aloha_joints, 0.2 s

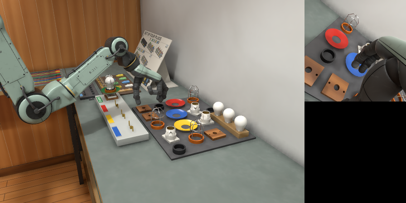R joints -26 9 112 -10 -85 13, 568 219 97, 0 -1 -100, 98 19 0, 72, tips 19 11 149, 30 102 150, 8 102 150, -13 49 80. Torso joints 668. Base. Camera 419 -762 512, 15 91 -39, 98 -17 -3
[-0.450, 0.151, 1.954, -0.166, -1.482, 0.218, 0.63, 0.019, 0.011, 0.149, 0.030, 0.102, 0.150, 0.008, 0.102, 0.150, -0.013, 0.049, 0.080, 0.668, 0.000, 0.000, 0.000]

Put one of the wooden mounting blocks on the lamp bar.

[-0.458, 0.131, 1.872, -0.157, -1.375, 0.245, 0.63, 0.020, 0.011, 0.149, 0.030, 0.101, 0.150, 0.008, 0.101, 0.150, -0.014, 0.049, 0.080, 0.668, 0.000, 0.000, 0.000]
